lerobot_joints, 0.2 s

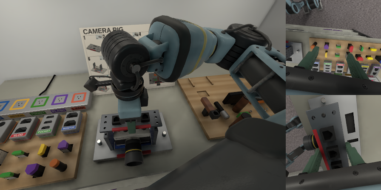R joints 123 32 -82 122 -82 96 21, 392 -93 151, 0 2 -100, 94 -33 -1, 57. L joints 154 62 -93 125 -61 103 -139, 368 272 270, 0 0 -100, 42 91 0, 70. Torso joints 366. Base. Head -27 47. Camera 200 -36 467, 61 -31 -73, -45 -89 0
{"right_j1.pos": 123.4, "right_j2.pos": 31.7, "right_j3.pos": -81.8, "right_j4.pos": 122.4, "right_j5.pos": -82.2, "right_j6.pos": 95.8, "right_j7.pos": 20.9, "right_grip.pos": 52, "left_j1.pos": 153.9, "left_j2.pos": 62.0, "left_j3.pos": -92.8, "left_j4.pos": 125.3, "left_j5.pos": -60.9, "left_j6.pos": 102.7, "left_j7.pos": -138.9, "left_grip.pos": 63, "t1.pos": 365.7, "forward.pos": 0.0, "left.pos": 0.0, "turn_left.pos": 0.0, "pan.pos": -26.6, "tilt.pos": 46.5}

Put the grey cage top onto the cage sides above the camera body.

{"right_j1.pos": 123.2, "right_j2.pos": 31.7, "right_j3.pos": -81.9, "right_j4.pos": 122.4, "right_j5.pos": -82.4, "right_j6.pos": 95.7, "right_j7.pos": 20.8, "right_grip.pos": 43, "left_j1.pos": 153.9, "left_j2.pos": 62.0, "left_j3.pos": -92.8, "left_j4.pos": 125.3, "left_j5.pos": -60.9, "left_j6.pos": 102.6, "left_j7.pos": -138.9, "left_grip.pos": 63, "t1.pos": 365.9, "forward.pos": 0.0, "left.pos": 0.0, "turn_left.pos": 0.0, "pan.pos": -26.7, "tilt.pos": 46.5}
